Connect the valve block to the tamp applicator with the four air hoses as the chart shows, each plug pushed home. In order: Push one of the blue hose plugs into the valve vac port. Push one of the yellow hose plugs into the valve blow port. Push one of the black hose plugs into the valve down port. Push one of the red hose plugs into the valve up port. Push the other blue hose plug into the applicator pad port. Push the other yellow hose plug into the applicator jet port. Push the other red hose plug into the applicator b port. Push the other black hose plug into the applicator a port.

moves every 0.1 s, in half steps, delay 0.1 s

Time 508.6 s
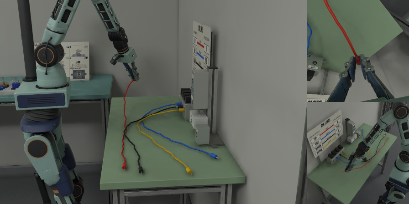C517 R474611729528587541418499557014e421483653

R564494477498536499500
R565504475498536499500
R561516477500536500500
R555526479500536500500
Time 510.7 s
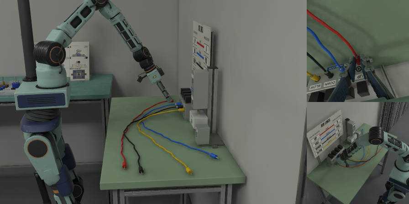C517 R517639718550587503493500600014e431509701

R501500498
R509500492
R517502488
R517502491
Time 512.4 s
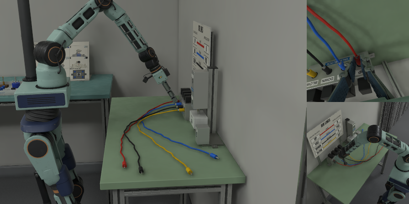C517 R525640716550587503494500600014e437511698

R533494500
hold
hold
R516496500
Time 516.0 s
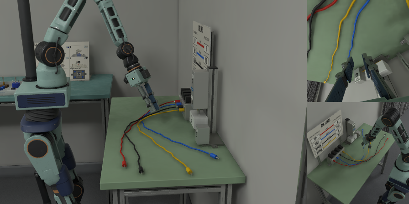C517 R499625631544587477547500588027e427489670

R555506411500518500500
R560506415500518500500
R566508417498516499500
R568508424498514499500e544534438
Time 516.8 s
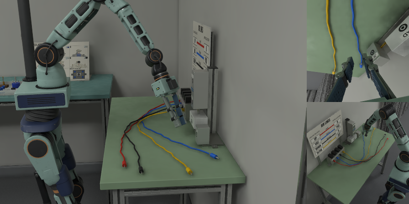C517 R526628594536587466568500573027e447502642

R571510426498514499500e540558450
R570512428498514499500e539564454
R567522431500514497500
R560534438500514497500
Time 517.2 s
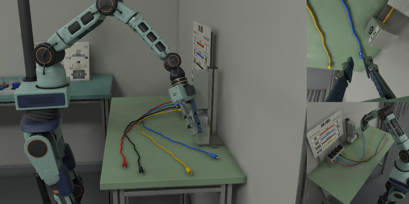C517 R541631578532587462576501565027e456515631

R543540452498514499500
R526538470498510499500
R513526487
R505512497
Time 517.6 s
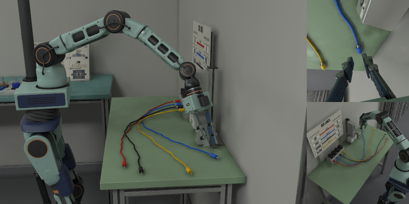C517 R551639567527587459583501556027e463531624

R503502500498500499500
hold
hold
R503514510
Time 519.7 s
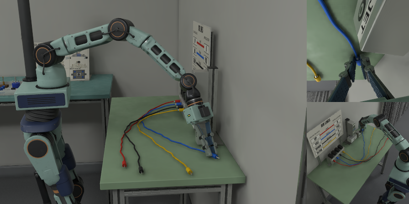C517 R552649569529586459583500556014e466538626

R493460505500492500500
R476440514500484500500
R455434528500478500500
R435436540502472501500
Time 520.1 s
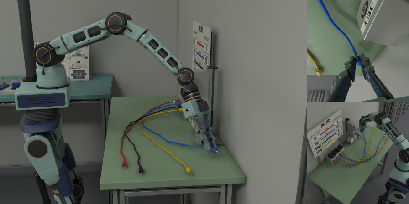C517 R550642570532586460578500562014e463529627

R423442549500468503500
R419448551500466503500
R420452556500466503500
R420456559500464503500
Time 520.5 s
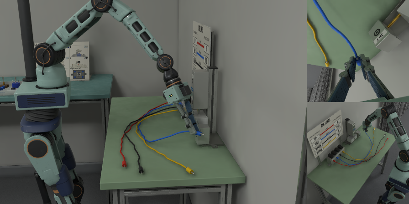C517 R535628580540586468562500578014e449507628

R425464566500464503500
R436478574502462504500
R445494582502462504500
R460512589502462501500
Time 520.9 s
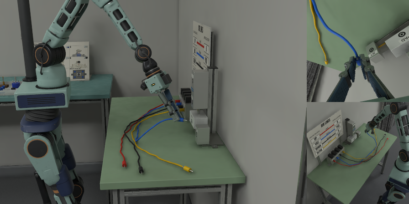C517 R519620595547586480539501592014e432493627

R474530597502462501500
R486544598502464501500
R498548593502468501500
R520548575500472500500
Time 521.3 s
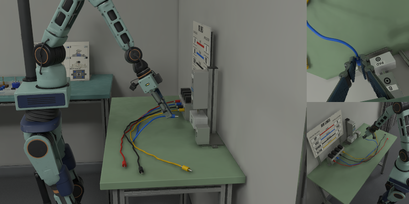C517 R512625615550586494512500599014e430491629

R540544552500478500500
R546534529502486501500
R543520511500492500500
R524508501
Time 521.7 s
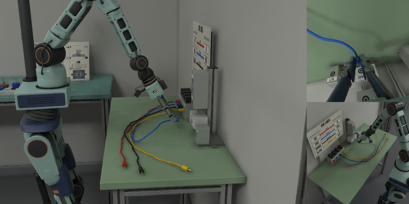C517 R519635627550587502495500600014e439498629

R507502501
hold
hold
hold
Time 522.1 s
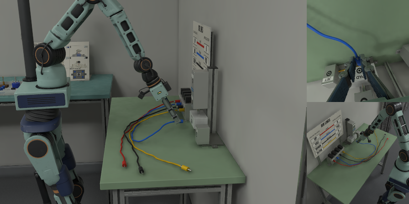C517 R522636627550586503494500600014e441500628

hold
R508498493
R517496488502500501500
R519496489
R516498492
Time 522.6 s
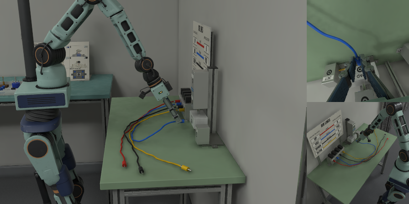C517 R524635626550587503494500600014e441500626

R517498498
R516498500
R514500501
R513500503
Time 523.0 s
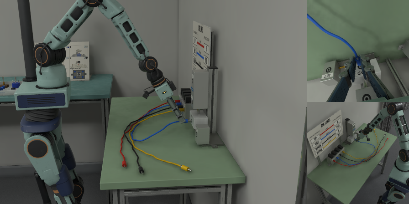C517 R528635625550587503494500600014e442502622

R509500502
hold
R504498501500500497500
hold
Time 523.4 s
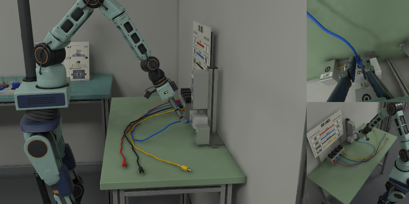C517 R529635625550587503494500600014e442503622

hold
R512498502
R519496502
R524496501
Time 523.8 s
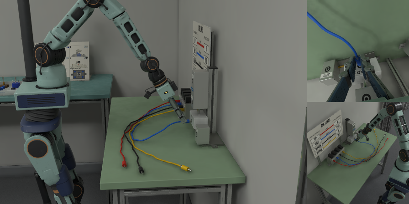C517 R529635625550587503494500600014e443503623

R524496501501500496500
R527496501
R532494502
R532494502
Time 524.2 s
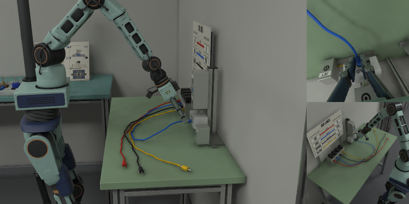C517 R531635625550587503494500600014e443504621

hold
hold
R517494501
R510496500499500494500
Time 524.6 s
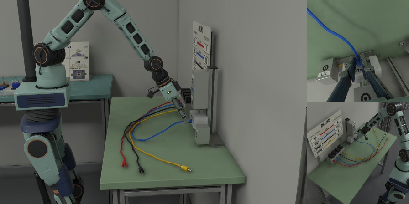C517 R532635625549587503494500600014e444505621

R503498500500500497500
R496498499
hold
R496498499500500500500
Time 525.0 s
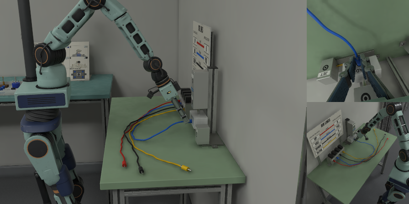C517 R532635625550587503494500600014e443504622

hold
hold
R500500500
hold
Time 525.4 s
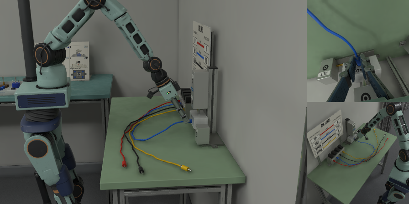C517 R532635625550586503494500600014e443504622

hold
hold
R498500499500500500513
hold
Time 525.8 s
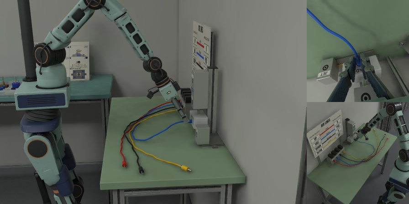C517 R532635625550586503494500600014e443504621

hold
hold
R499498502
R490488500500502500500
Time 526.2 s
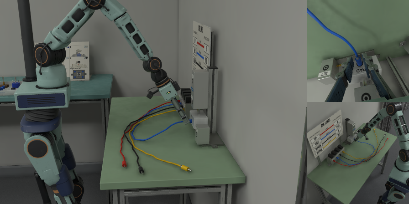C517 R532635625550586503494500600027e443504621

R480474497500504500500
R470456484500510500500
R460446466500518500500
R464456439500526500500
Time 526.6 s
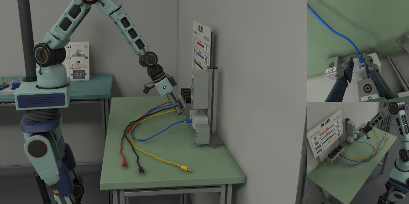C517 R527628623550586500499500600027e439499623

R474476413502530501500
R485492399500534503500
R488496393499534502500
R490498397500534500500
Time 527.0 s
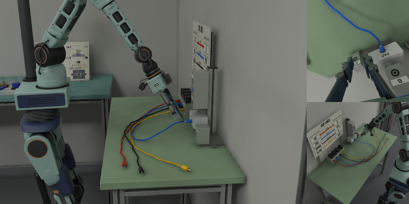C517 R522623604549587489522500597027e432494622

R490504393500534500500
R494510391498534499500
R496514395498534499500
R498518399499534502500
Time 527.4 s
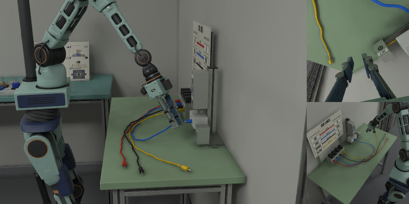C517 R520625581545587477546499589027e434497619

R500520398499534502500
R503524400498534499500
R504528401498532499500
R508538412498530499500
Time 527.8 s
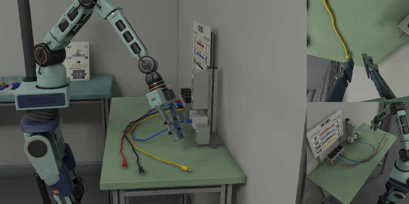C517 R520629559537587467567499574027e440505615

R512546423498526499500
R514546450497518500500e536554487
R512538472497512500500
R509522489498506499500
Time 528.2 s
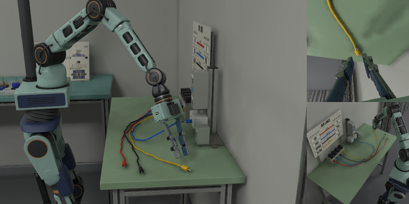C517 R522639544530587461579500562027e448517610

hold
R503500500
hold
R500502500
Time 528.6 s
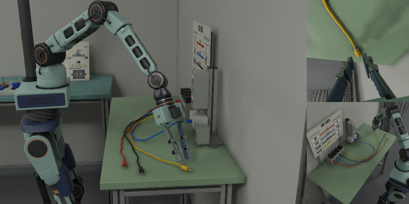C517 R523641543530587460580500560027e450520610

R500510500500494500500
R501520498500486500500
R501528498500484500500
R500530500498486499500
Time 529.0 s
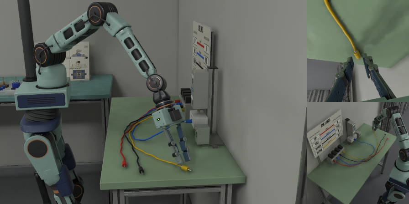C517 R523644543533587462576500565027e450521607

R502526501498492499500
R498522499500496500500
R498514499
hold
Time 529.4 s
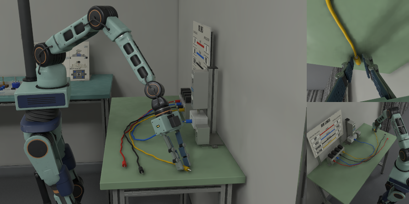C517 R523649543535586464572500569027e450524605

hold
R500506500499500502490
R500506500500500500490
R498506499502502501475
hold
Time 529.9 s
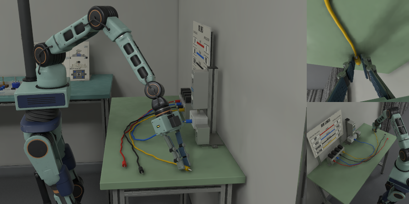C517 R524649544536586464572500570017e450524605

hold
R496504499499500502500
hold
hold
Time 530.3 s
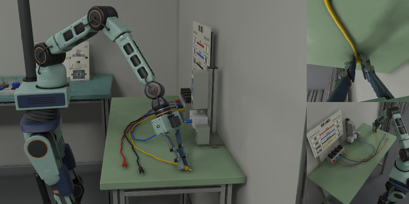C517 R524649543535586464572500569014e450525605

R496486499502498501500
R495466503502494501500
R494438518500486500500
R487422538500478500500
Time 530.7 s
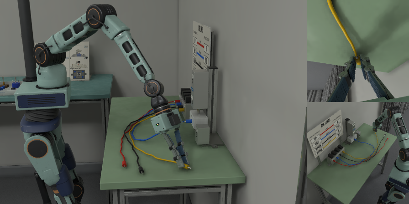C517 R523646543536586464571500571014e448522604

R484418556500472500500
R479424568502468501500
R479434578502464501500
R481446582502462501500
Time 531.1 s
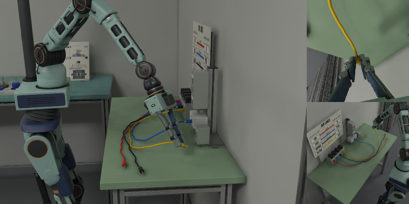C517 R520629555542586471556500583014e435507605

R483470586502462501500
R486494588502462501500
R491522592502462501500
R495542593502462501500
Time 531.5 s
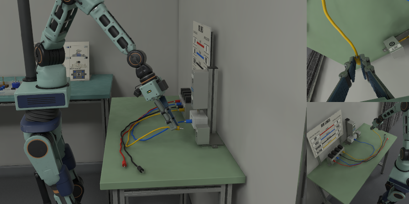C517 R516621573548586484531501595014e423499604

R500556590502466501500
R509560586502468501500
R526556567502472501500
R542546544500480500500
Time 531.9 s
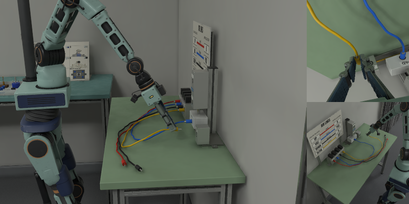C517 R516632592550587497505501600014e427502601

R545534523500488500500
R540522511500494500500
R523508503
hold
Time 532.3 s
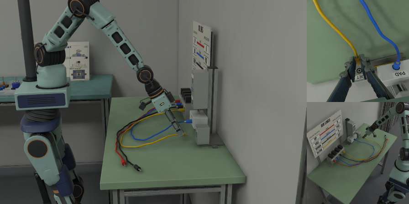C517 R525640599550587503494500600014e434511599

hold
hold
hold
hold
R501500498
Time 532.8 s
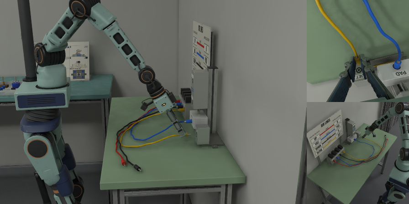C517 R526640599550587503494500600014e435511599

R508498493
R517496488
R519496489
R516498492501500498500
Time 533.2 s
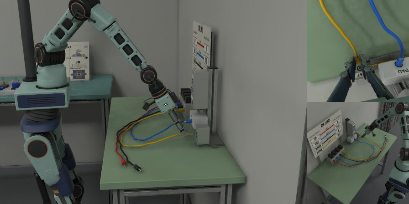C517 R529639597550587503494501600014e435513597

R517498498
R516498500
R516500502
R514500501
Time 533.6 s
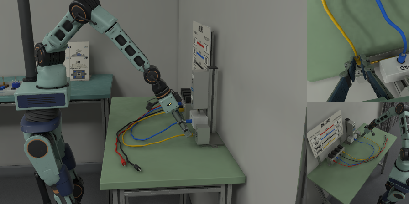C517 R532639597550586503494500600014e435515596

R510500500
hold
hold
R512498502
R519498502500500497500
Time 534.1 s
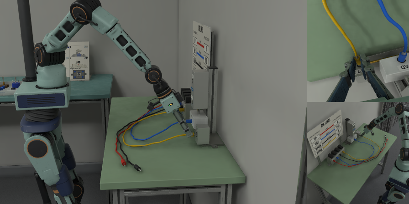C517 R533639597550587503494500600014e436516596

R526498503
R523496503e503512492
R529494502e503512492
R533494503501500493500e507510498
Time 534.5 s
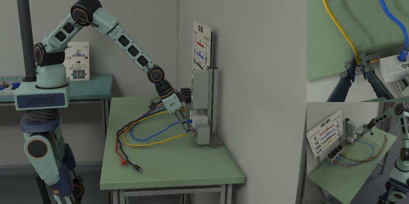C517 R534639597549587503494500600014e437517595

Re506506502
hold
hold
hold
R516494502
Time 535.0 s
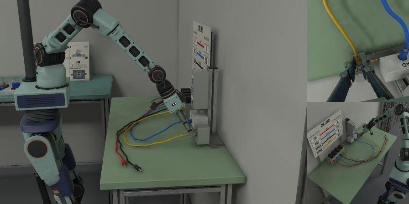C517 R536639597549587503494500600014e437518595

R510496500501498496500
R503498500
R497498500500500497500
R497500500498500499500
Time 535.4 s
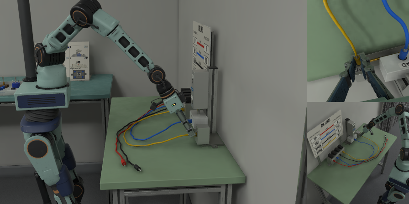C517 R536639597550586504493499600014e436518594

hold
hold
hold
R496500499500500500513
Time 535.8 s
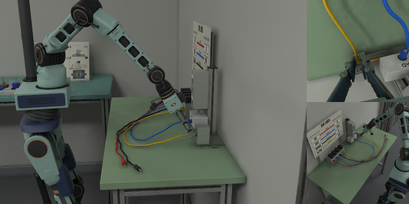C517 R536639597550586503493500600014e437517595

hold
hold
R500498500
R499498502
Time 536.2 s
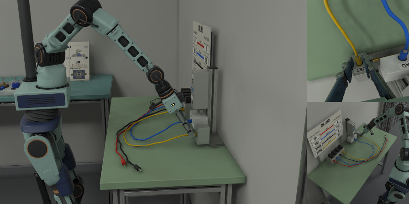C517 R535639597550586503493500600027e436517595

R490486500500502500500
R478470498500508500500
R463452491500516500500
R446446488502522501500
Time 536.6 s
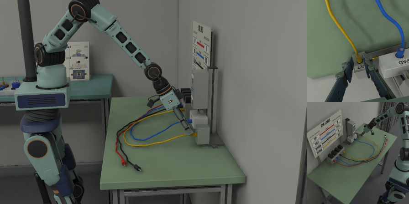C517 R532635596551586501498500600027e435513596

R438456479502528501500
R435470469500534500500
R436482468499536502500
R438488466499536502500
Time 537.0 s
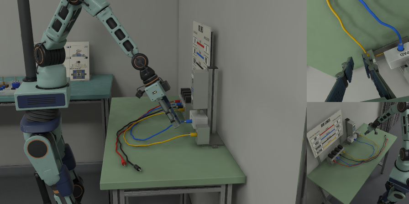C517 R518626591550586490520500598027e428499608

R437490463500536500500
R437490463500536500500
R437494463500536503500
R438498466500536503500
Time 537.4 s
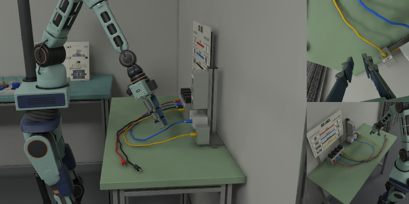C517 R504624583545586478545499589027e428492621

R436504465499536502500
R439506464500534500500
R439510464500536500500
R439514464499536502500
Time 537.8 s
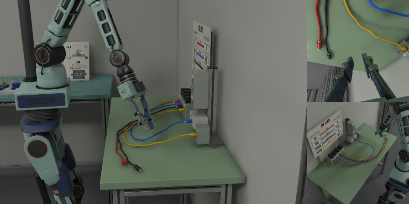C517 R491625575538587467567499574027e429490630

R439518467499536502500
R439520464499536502500
R439522464499536502500
R443524465500536500500
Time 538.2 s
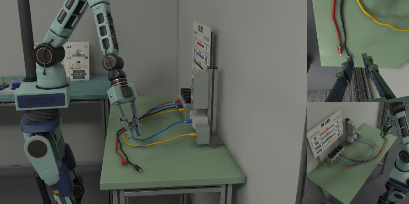C517 R477629568527587458585499553027e434492636

R453536463500534500500
R465546460499532502500
R486546466499524502500
R499538479500514500500
